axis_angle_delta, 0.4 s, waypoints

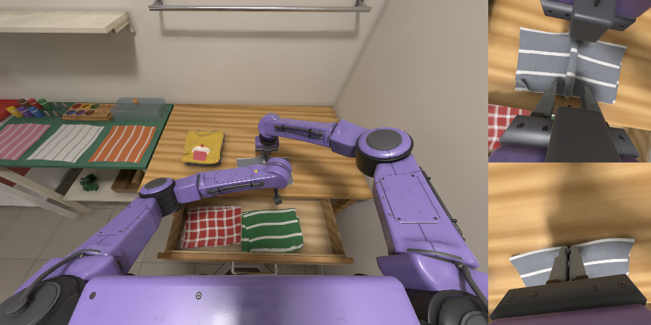R 608 -94 833, 10 0 -99, 2 -100 0, 9. L 485 -95 850, 47 1 -88, 0 -100 -1, 48. Base. Head 0 54. Camera 123 0 1458, 58 0 -81, 0 -100 0

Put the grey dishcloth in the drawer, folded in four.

right gripper: 0.6
left position: 1.8 0.0 -2.8; gripper: 4.4
base: 0.0 0.0 0.0
head: 0.1 -0.1
